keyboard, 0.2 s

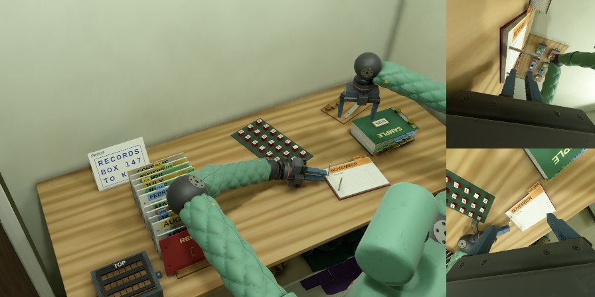R 467 1130 1330, 0 100 0, 100 0 -9, 102. L 359 1333 1222, 99 17 -1, 17 -98 5, 20. Base. Camera 1388, 0 70 72, 100 1 0

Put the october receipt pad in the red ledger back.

L> a31 r21 s13 i3 j1 x8
